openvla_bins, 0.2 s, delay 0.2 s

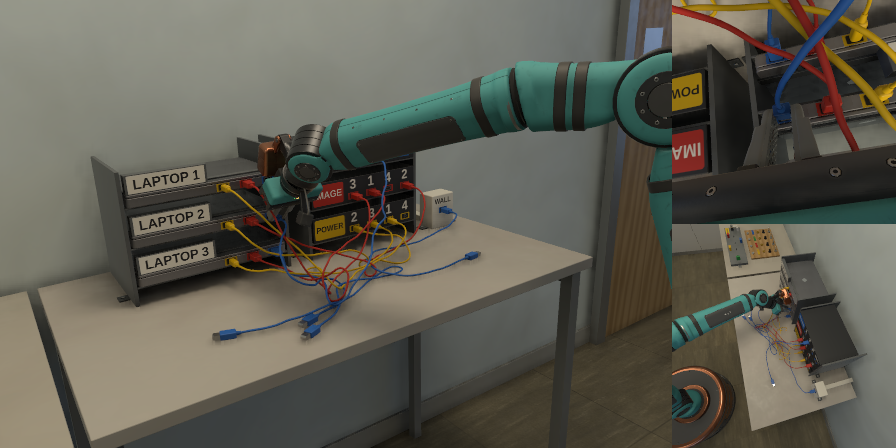R -123 -22 1203, -37 46 81, -84 21 -50, 16. Camera 471, -5 -95 -30

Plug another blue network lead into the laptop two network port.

126 127 130 128 128 128 0
